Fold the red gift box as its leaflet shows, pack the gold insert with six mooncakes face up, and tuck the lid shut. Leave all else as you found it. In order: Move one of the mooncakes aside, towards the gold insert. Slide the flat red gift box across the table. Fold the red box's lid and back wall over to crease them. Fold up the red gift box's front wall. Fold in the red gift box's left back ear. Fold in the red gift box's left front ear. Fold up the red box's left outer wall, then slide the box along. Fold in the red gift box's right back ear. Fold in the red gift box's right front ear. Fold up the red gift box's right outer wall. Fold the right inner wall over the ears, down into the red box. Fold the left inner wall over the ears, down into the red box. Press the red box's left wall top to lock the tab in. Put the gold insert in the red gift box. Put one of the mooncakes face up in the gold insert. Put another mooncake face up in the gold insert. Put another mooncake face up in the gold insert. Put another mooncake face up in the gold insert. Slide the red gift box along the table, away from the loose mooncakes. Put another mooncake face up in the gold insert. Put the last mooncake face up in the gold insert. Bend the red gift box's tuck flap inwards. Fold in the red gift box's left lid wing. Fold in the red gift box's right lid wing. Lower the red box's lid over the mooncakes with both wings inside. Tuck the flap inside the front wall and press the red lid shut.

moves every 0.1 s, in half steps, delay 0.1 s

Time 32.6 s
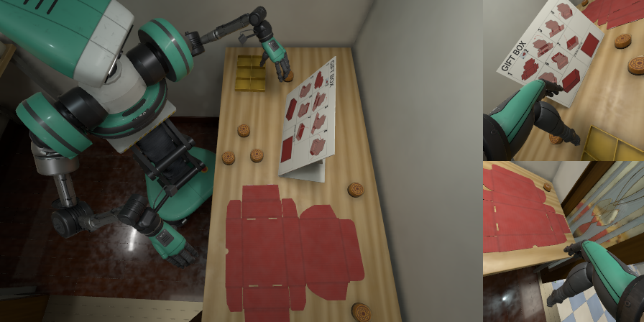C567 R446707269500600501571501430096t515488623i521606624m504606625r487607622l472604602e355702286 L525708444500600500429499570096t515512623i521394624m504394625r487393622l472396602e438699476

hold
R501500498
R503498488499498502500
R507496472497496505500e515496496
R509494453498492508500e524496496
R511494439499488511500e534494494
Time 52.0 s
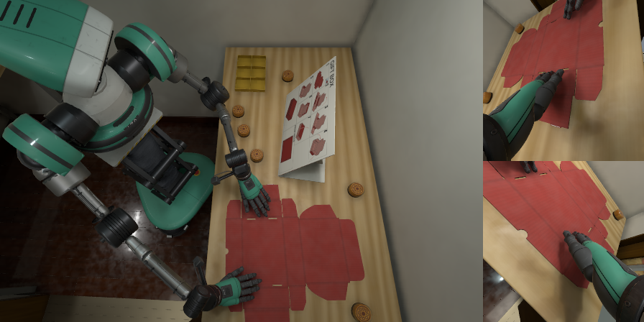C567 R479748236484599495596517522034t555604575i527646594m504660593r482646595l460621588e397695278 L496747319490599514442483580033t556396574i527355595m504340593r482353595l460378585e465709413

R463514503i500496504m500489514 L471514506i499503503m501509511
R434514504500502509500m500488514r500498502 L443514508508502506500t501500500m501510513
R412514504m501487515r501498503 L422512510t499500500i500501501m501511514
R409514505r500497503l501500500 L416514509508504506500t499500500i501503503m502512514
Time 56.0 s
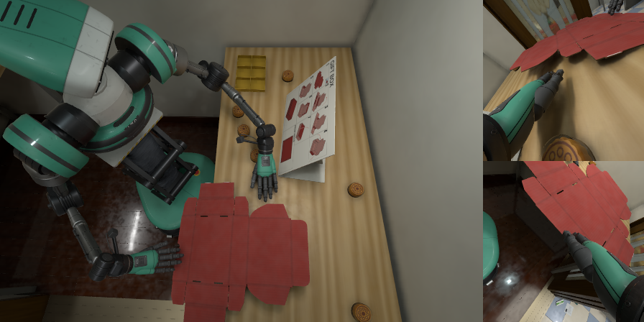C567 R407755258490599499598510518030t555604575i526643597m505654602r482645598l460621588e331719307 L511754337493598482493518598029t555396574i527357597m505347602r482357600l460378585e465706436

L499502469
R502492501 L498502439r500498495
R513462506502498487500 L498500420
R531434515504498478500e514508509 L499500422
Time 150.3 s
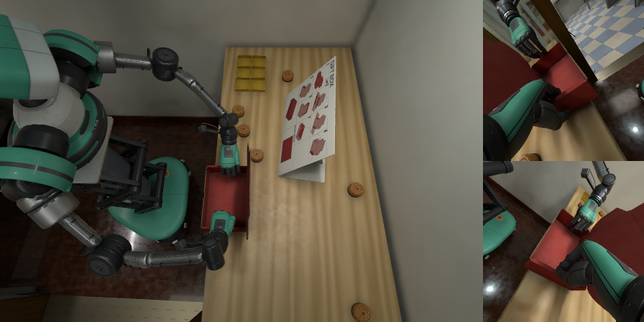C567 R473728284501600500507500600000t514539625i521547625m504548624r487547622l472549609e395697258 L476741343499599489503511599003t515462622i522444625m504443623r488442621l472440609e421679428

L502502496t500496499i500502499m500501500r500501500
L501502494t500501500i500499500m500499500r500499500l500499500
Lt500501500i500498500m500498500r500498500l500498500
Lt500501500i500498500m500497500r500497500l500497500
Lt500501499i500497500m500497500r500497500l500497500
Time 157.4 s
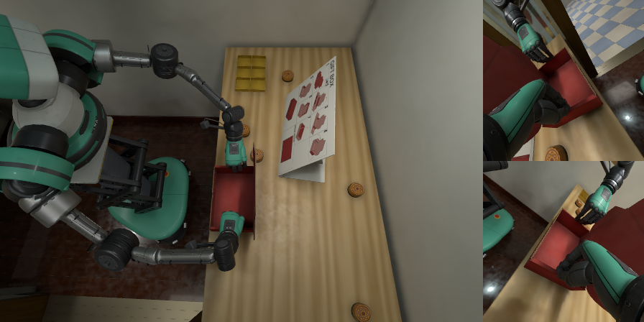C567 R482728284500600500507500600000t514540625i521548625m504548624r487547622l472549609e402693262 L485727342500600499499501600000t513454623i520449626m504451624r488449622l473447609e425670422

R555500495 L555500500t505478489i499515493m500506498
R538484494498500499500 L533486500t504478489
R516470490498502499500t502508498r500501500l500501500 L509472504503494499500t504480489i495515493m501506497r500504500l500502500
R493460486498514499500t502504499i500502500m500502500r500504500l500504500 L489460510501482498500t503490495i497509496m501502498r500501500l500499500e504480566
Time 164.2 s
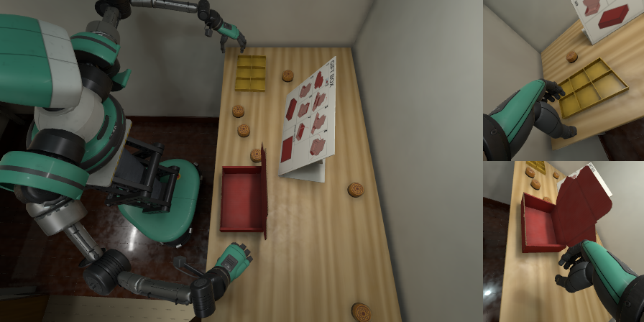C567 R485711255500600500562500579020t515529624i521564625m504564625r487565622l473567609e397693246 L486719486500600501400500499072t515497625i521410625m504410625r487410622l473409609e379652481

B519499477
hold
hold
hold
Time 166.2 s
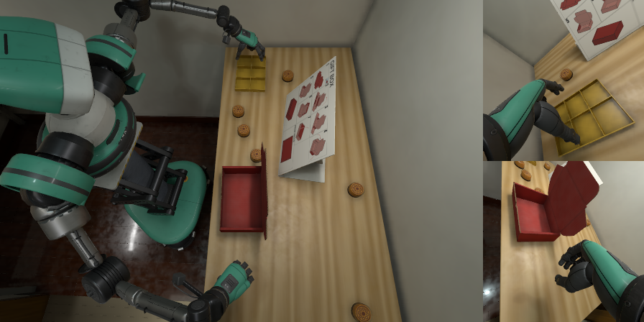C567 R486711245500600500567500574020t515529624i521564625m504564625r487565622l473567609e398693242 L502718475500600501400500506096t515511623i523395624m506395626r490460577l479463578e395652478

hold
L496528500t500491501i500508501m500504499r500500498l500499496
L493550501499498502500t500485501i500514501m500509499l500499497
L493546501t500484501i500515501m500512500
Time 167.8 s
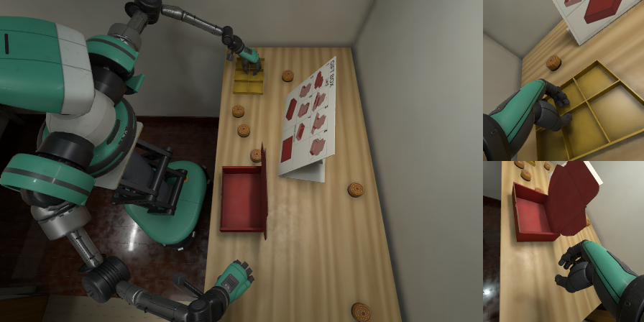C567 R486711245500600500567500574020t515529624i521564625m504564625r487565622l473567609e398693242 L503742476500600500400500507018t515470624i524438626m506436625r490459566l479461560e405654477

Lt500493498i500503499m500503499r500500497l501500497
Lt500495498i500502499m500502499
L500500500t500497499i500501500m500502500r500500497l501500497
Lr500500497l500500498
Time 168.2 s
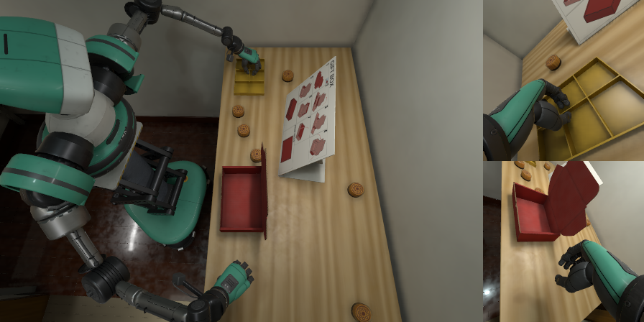C567 R486711245500600500567500574020t515529624i521564625m504564625r487565622l473567609e398693242 L503742476500600500400500507011t516466623i524441625m506439624r490459563l479461558e405654477

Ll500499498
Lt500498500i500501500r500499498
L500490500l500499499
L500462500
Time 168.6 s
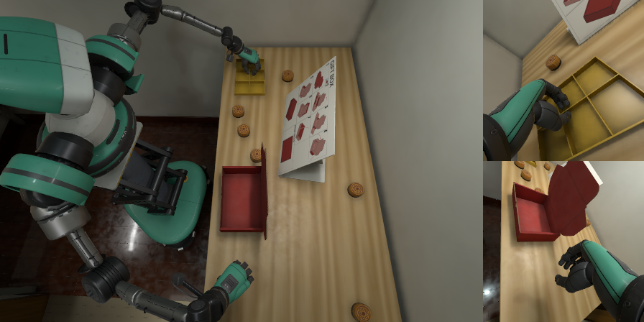C567 R486711245500600500567500574020t515529624i521564625m504564625r487565622l473567609e398693242 L503743476500600500400500507010t516466623i524441625m506440625r490459561l479460555e405654477

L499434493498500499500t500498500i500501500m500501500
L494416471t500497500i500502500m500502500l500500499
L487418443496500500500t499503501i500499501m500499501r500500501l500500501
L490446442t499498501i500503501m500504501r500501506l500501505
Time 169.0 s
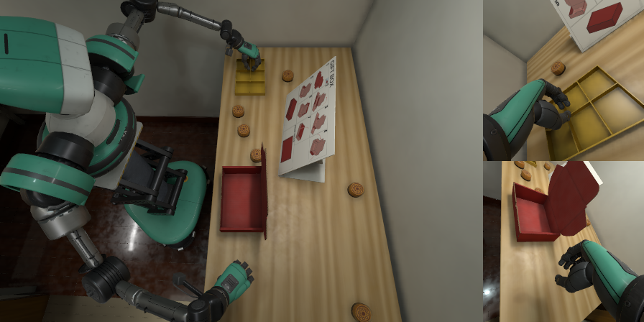C567 R486711245500600500567500574020t515529624i521564625m504564625r487565622l473567609e398693242 L503732474501600500400501507007t516464623i524443625m506441625r490459560l479460554e400653477

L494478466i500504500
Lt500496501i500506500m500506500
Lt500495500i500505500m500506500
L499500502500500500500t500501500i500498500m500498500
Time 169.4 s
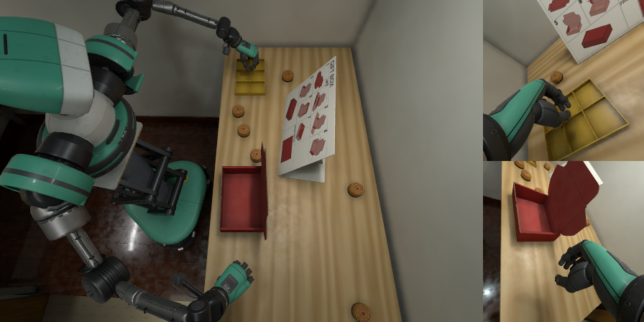C567 R486711245500600500567500574020t515529624i521564625m504564625r487565622l473567609e398693242 L501725466500600498400501507001t515462625i524446626m506445626r490460566l478461559e397652478

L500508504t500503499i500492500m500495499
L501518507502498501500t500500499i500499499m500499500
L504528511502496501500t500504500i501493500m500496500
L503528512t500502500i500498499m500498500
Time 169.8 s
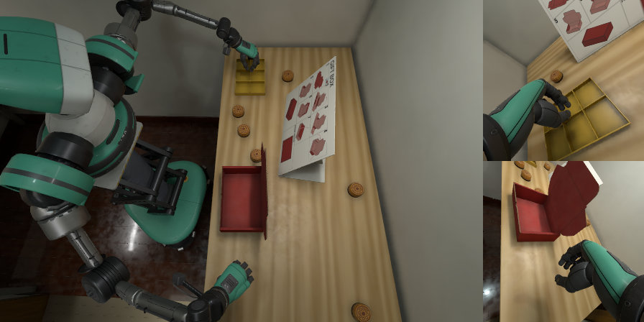C567 R486711245500600500567500574020t515529624i521564625m504564625r487565622l473567609e398693242 L502727467500600499400500506003t515462624i524444626m506444625r490460566l478461559e398652478

L502528514502496501500t500508500i500493499m500492499
L503528512t500508500i500493499m500493500
L501532507i500494500m500494500
L500538504
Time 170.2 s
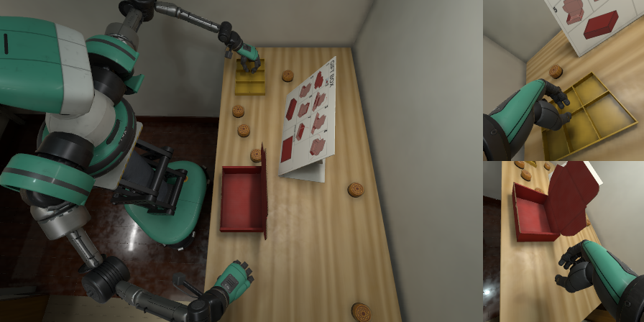C567 R486711245500600500567500574020t515529624i521564625m504564625r487565622l473567609e398693242 L502732469500600500400500504016t515469624i524438625m506437625r490460566l478461559e400652477

L500542500
L500540500
L500526500
hold
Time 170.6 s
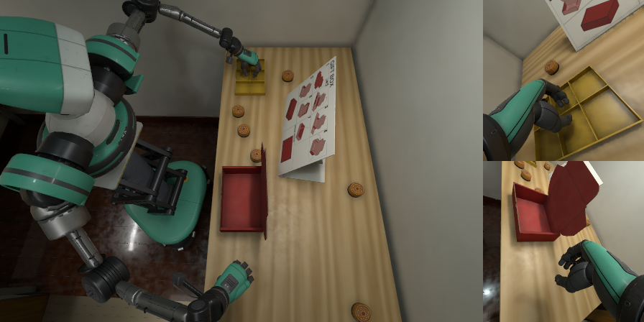C567 R486711245500600500567500574020t515529624i521564625m504564625r487565622l473567609e398693242 L502740470500600500400500504022t515472624i524435625m506435625r490460566l478461559e403653477

L500500500
hold
hold
L500500500
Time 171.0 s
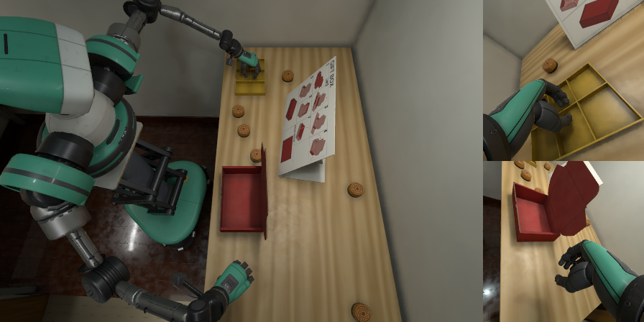C567 R486711245500600500567500574020t515529624i521564625m504564625r487565622l473567609e398693242 L502742470500600500400500504022t515472624i524435625m506435625r490460566l478461559e404654477

L500504500
L500506500
L500508500501498498500
L500508500t500498500i500501500m500501500
L499508497t501493499i499503499m500503499r500500498l501500499
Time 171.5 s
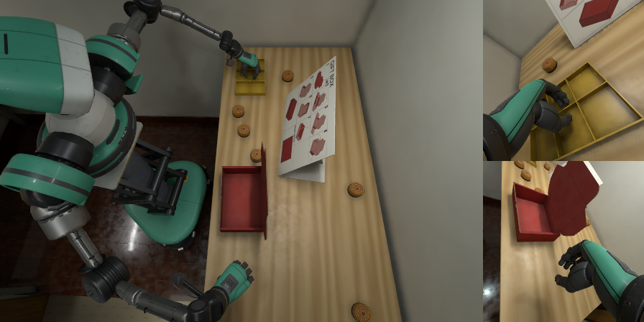C567 R486711245500600500567500574020t515529624i521564625m504564625r487565622l473567609e398693242 L502743470500600500400500504022t515472624i524435625m506435625r490460566l478461559e404654477

L500500500t501489497i499505498m500505498r500500497l501500497
Lt501489498i499505499
Lt501493498r500500497l501500497
Lm500501500r500500497l500500498
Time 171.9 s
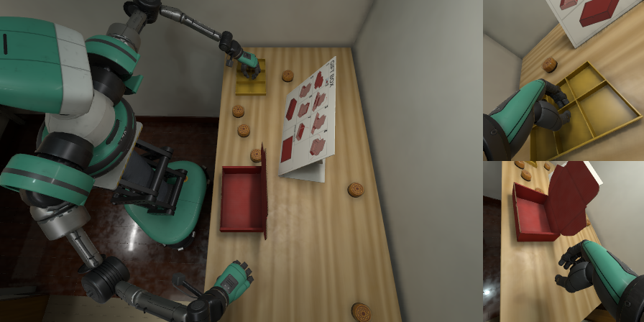C567 R486711245500600500567500574020t515529624i521564625m504564625r487565622l473567609e398693242 L502743470500600500400500503008t516463622i523440624m506439623r490460563l479461557e404654477

Ll500500498
Lr500500497l500500498
Lt499504503i501501501m500501502r499500505l500500505
hold
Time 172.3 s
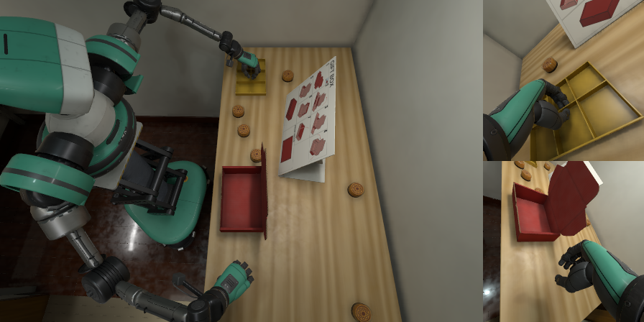C567 R486711245500600500567500574020t515529624i521564625m504564625r487565622l473567609e398693242 L503743470501600500400501503004t516460621i523441624m506440623r491460560l479461554e404654477

L498500499t499502502i501502501m500503501
L498500499t500498501i500504500m500505500
Lt500497500i500505500m500505500
Lt500496500i500501500m500501500
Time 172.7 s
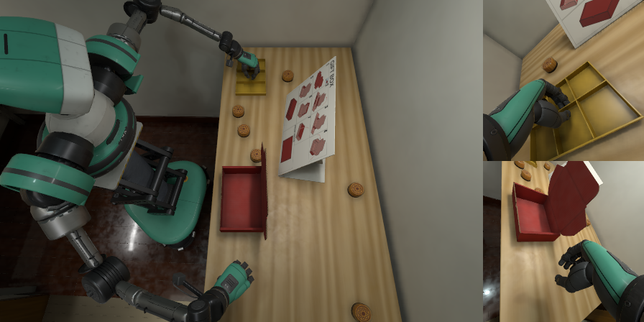C567 R486711245500600500567500574020t515529624i521564625m504564625r487565622l473567609e398693242 L502743470501600500400501503005t515463624i524443626m506443625r490460566l479461560e404654477

Lt500495500i500499500m500499500
Lt500498499i499502499m500502499
Lt501493497i499506498m499505498r500500498l500500498
Lt501489495i498508497m499508497r500500497
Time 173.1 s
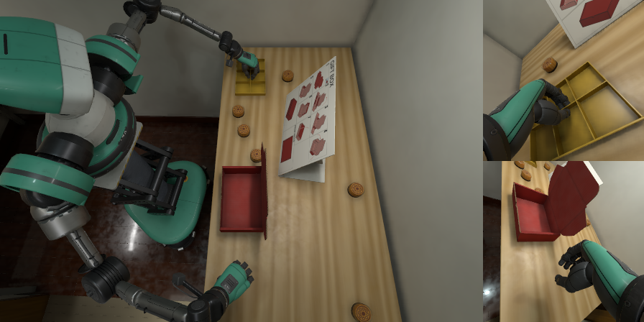C567 R486711245500600500567500574020t515529624i521564625m504564625r487565622l473567609e398693242 L502743470500600500400500503001t515459625i524444626m507444625r490460566l479461560e404654477

Lt501487495l501500497
L500496500i499506498r500500497
L500468500r500500497l501499498
L500436496l501500498
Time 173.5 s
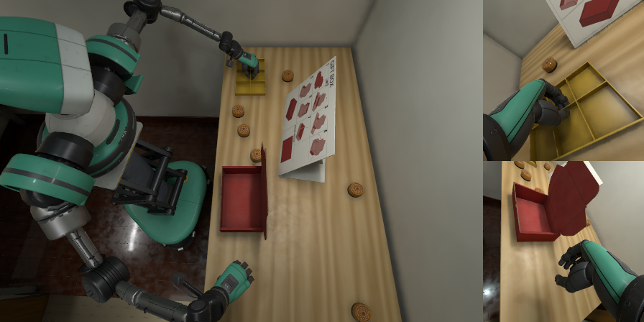C567 R486711245500600500567500574020t515529624i521564625m504564625r487565622l473567609e398693242 L502743470500600500400500503000t515459624i523446625m506446625r490460563l479461557e404654477

L495414473497500501500r500500497l500500498
L487414443
L481436414496500500500r500499497l500500498
L477464394496500500500
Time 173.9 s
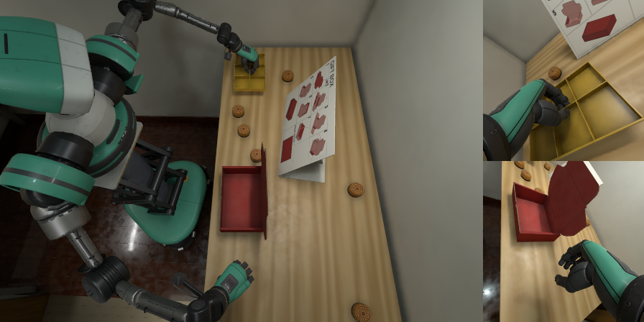C567 R486710245500600500567500574020t515529624i521564625m504564625r487565622l473567609e398693242 L501729465500600499400500503000t515459624i524446625m506446625r490460559l479460554e398651478

L477484385495500502500r500499498l500499498
L476490382495500502500
L476492382495500502500
L474492382496500500500t501488496r500499499l500499499
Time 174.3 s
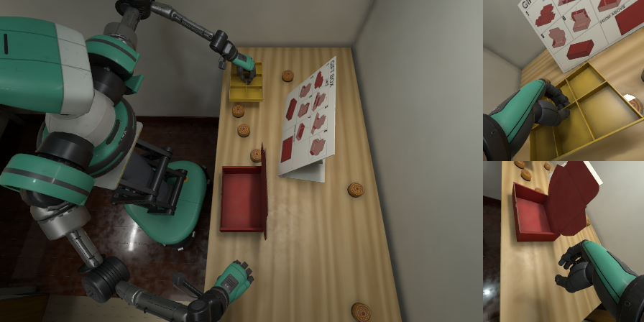C567 R486711245500600500567500574020t515529624i521564625m504564625r487565622l473567609e398693242 L497724443500600497400500503000t515459624i524446625m506446625r490459557l478459552e397650478

L476490382494500499500
L476490382493500501500
L475490384r500498499
L474492383495500502500
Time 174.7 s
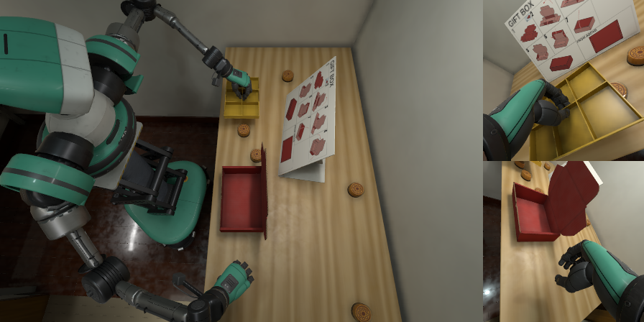C567 R486711245500600500567500574020t515529624i521564625m504564625r487565622l473567609e398693242 L492722420500600493400500502000t515459624i524446625m506446625r490458556l478458551e404652477

L475492384
L476492382496500500500
L476490382496500500500e589516462
L476490382495500502500e593514453
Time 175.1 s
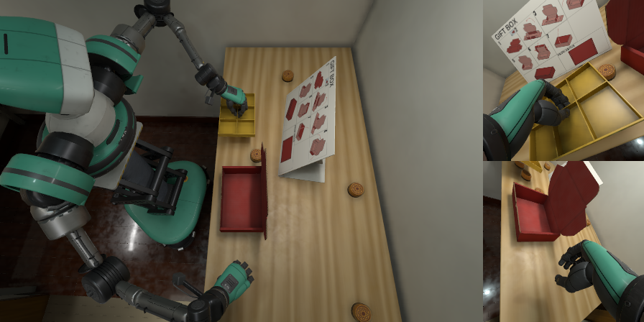C567 R486711245500600500567500574020t515529624i521564625m504564625r487565622l473567609e398693242 L487720396500600490400500502000t515459624i524446625m506446625r490457555l478458551e417656473

L482488385496500500500
L482492383495498502500
L488490381496498500500
L492488381496500500500e590516408
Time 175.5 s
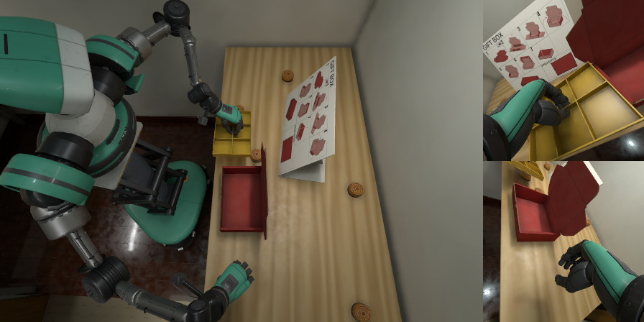C567 R486711245500600500567500574020t515529624i521564625m504564625r487565622l473567609e398693242 L483718373500599487400500501000t515459624i524446625m506446625r490457555l478458551e436660462

L495488380496500500500e582512402
L497486381496500500500e573508397
L497488381496500500500
L497488381494500499500
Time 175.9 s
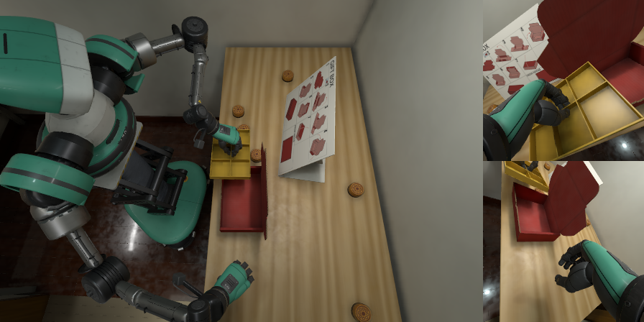C567 R486711245500600500567500574020t515529624i521564625m504564625r487565622l473567609e398693243 L482716349499599484400499501000t515459624i524446625m506446625r490457555l478458551e453662443

L496488383
L496488383494500499500e532506387
L496498387e523504391
L497510399496500500500e511508401
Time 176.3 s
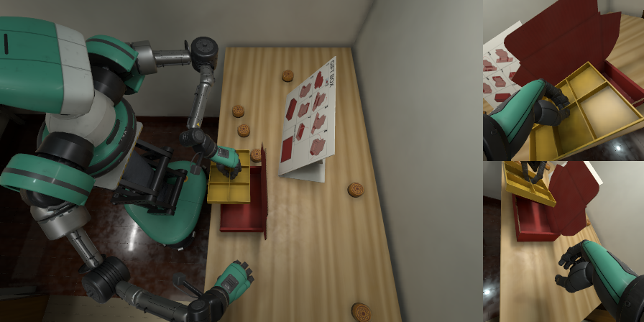C567 R486711245500600500567500574020t515529624i521564625m504564625r487565622l473567609e398693242 L482714325499598481400499501000t515459624i524446625m506446625r490457555l478458551e462665421

L497510437
L499504475
hold
hold
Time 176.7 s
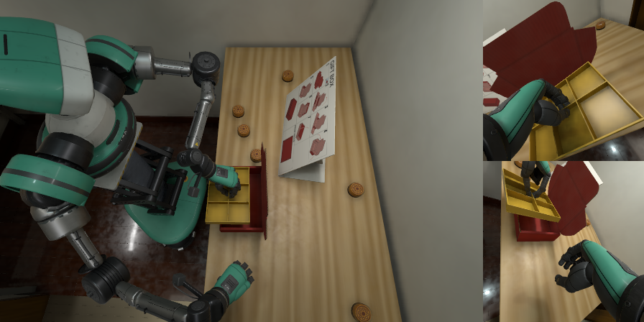C567 R486711245500600500567500574020t515529624i521564625m504564625r487565622l473567609e398693242 L481715311499598480400499501000t515459624i524446625m506446625r490457555l478458551e463666407

hold
hold
L541514502501498498500
L576528503501496498500
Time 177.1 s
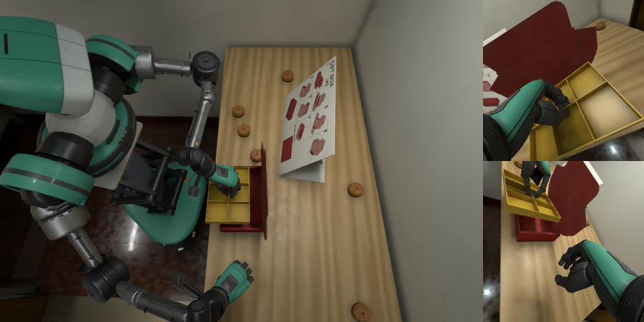C567 R486711245500600500567500574020t515529624i521564625m504564625r487565622l473567609e398693242 L481715311499598479400499501000t515459624i524446625m506446625r490457555l478458551e463666407

L569542504
L530546501e497514496
L505548504505500498500
L498544508512500499500
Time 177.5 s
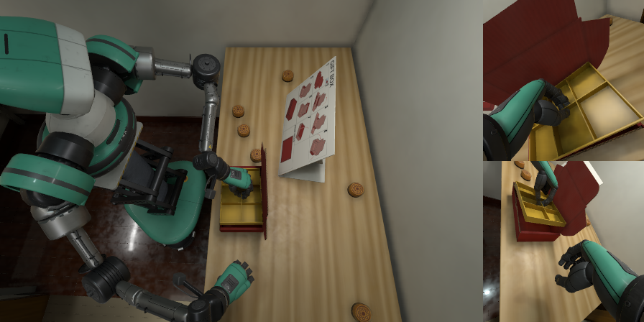C567 R486711245500600500567500574020t515529624i521564625m504564625r487565622l473567609e398693242 L492723311500598480400500499000t515459624i524446625m506446625r490457555l478458551e462669407

L498546504521500499500
L499552497524500500500
L500556496522500500500
L501552498518498500500e494512462
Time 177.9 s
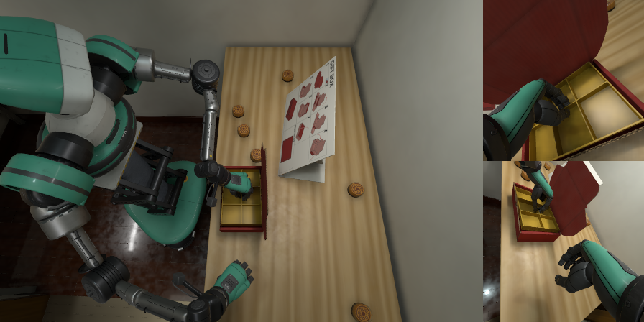C567 R486710245500600500567500574020t515529624i521564625m504564625r487565622l473567609e398693242 L492732312500600492400500499000t515459624i524446625m506446625r490457555l478458551e462671401

L505534504512500499500
L506514510
hold
L500500504
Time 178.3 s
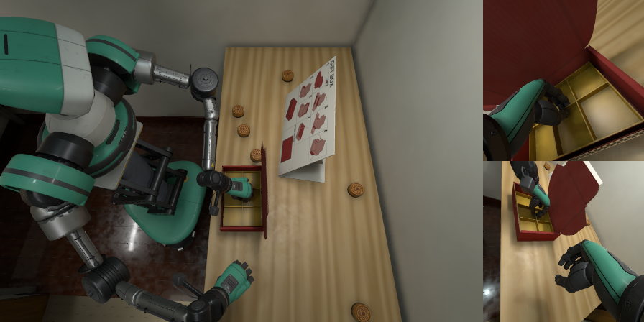C567 R486711245500600500567500574020t515529624i521564625m504564625r487565622l473567609e398693242 L493740313500600500400500499000t515459624i524446625m506446625r490457555l478458551e461673397

L499502497
L498504495
L498506495
L499506497t501489496i498507498m500507497
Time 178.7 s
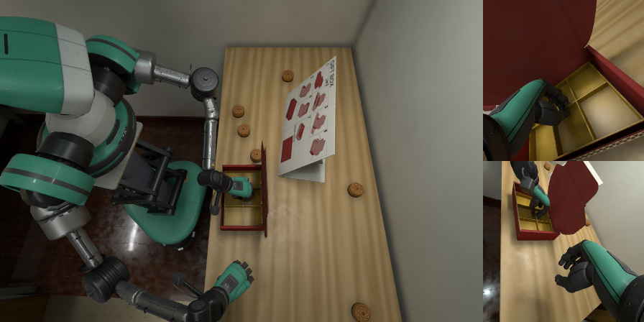C567 R486711245500600500567500574020t515529624i521564625m504564625r487565622l473567609e398693242 L493741313501600500400501499000t515459624i524446625m506446625r490457555l478458551e461673397

hold
hold
hold
hold
L500502500500502500500
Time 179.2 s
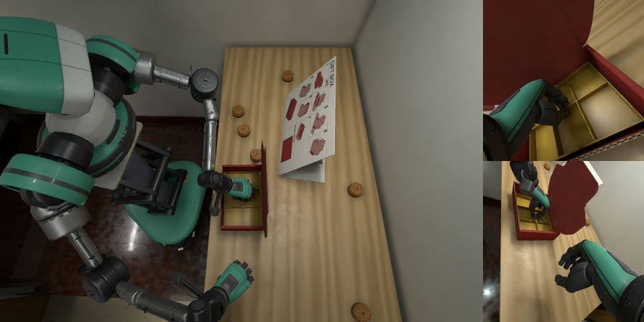C567 R486711245500600500567500574020t515529624i521564625m504564625r487565622l473567609e398693242 L493742313501600500400501499000t515459624i523446625m507446625r490457555l478458551e461674396

L500504500
L499504502t500491497i499505498m499504498
L499504502t500497499i500501499m500501499
Lt500501500i500499500m500499500
Li500499500m500499500
Lt500502500i500498500m500498500
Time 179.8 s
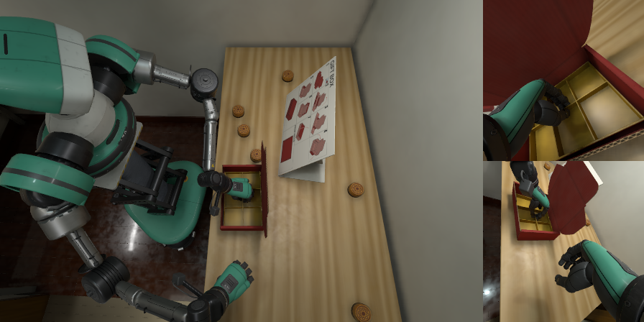C567 R486711245500600500567500574020t515529624i521564625m504564625r487565622l473567609e398693242 L493742313501600500400501500000t515460624i523445625m506445625r490457555l478458551e461674397

Lt500503500i500497500m500497500
Lt500507500i500494500m500494500r500501501l500501501
Lt500513500i500488500m500491500r500501502l500500503
Lt500514500i500488500m500492500r500502506l500501503
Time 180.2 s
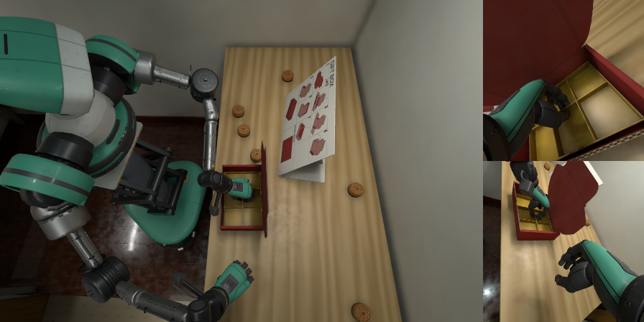C567 R486711245500600500567500574020t515529624i521564625m504564625r487565622l473567609e398693242 L493742313501600500400501500007t515463624i523442625m506441625r490457556l478459552e461674397

Lt500513500i500490500m500493500r500501504l501503504
Li501494500r500502506l501502505
Lt500502500i501496500m500498500r500501506l501501505
L500500500t500491500i500502500m500503500r500501503l501499502
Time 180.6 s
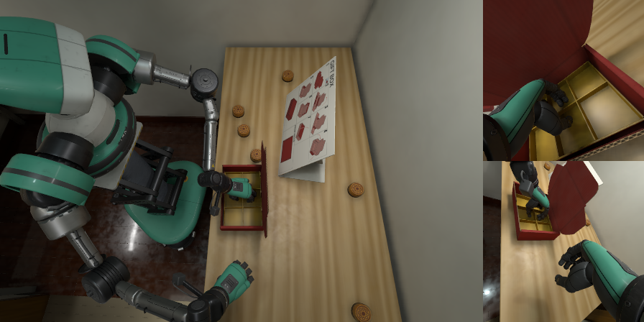C567 R486711245500600500567500574020t515529624i521564625m504564625r487565622l473567609e398693242 L493742313501600500400501500029t515476623i524431625m506433625r490460563l478461557e461674397

L500486500t501485498i499506499m500506498r500499498l501499498
L497466501t501483497i499508499m500507498r500500497
L492442503r500500497l500500497
L487426505t499510502i501498501m500495502r500500502l500500502e509464513
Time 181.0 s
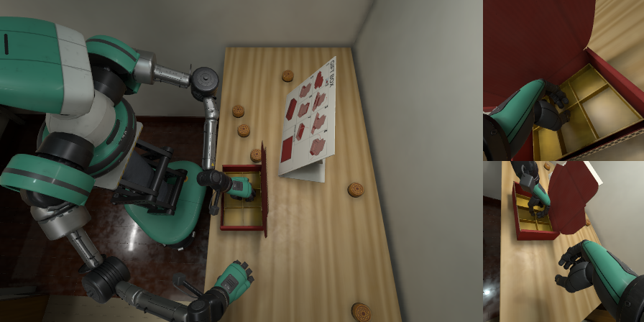C567 R486711245500600500567500574020t515529624i521564625m504564625r487565622l473567609e398693242 L493738313501600500400501500008t516461621i523437624m506439623r490460562l479460556e461673397

L481416507l500501504e511458514
L481420507e510462511
L487450505t500504501r500500502
hold
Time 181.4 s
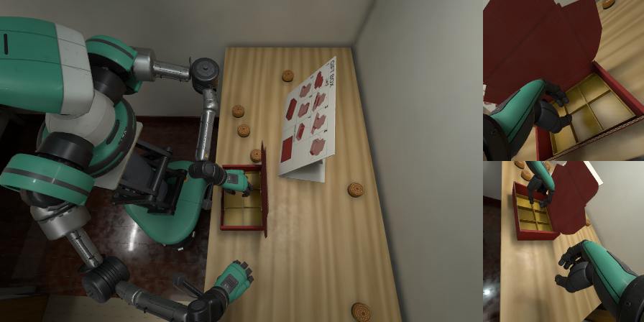C567 R486711245500600500567500574020t515529624i521564625m504564625r487565622l473567609e398693242 L489723314501600500400501500023t515472624i524434625m506434625r490459565l479461560e463666400

hold
L500500500
hold
Lt500501500i500498501
Lt500509502i499489503m499507496
Lt500523502i498477502m499519478
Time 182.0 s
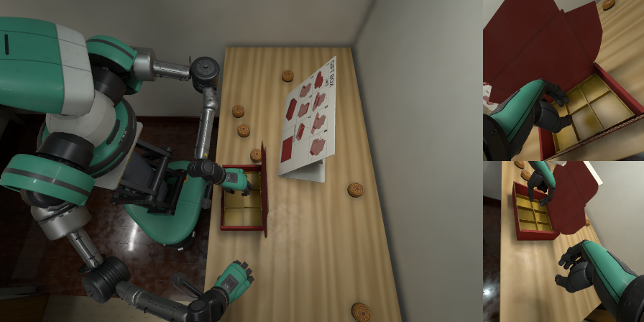C567 R486711245500600500567500574020t515529624i521564625m504564625r487565622l473567609e398693242 L489722314501600500400501500024t515473624i524433625m506434625r491460566l479461560e463665400

Lt500530500i495469499m499521462
Lt501529497i494476497m499514461
Li495485497m501503474
Lt500510498i495493498m501500487
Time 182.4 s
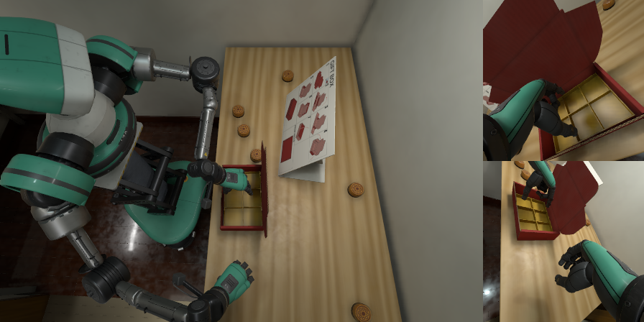C567 R486711245500600500567500574020t515529624i521564625m504564625r487565622l473567609e398693242 L489722314501600500400501500058t515502625i520401626m505456588r491460566l479461560e463665400

Lm501500495
hold
L501498516503502499500t500491501i500508501m500500499
L500496555507504499500t500489502i500510502
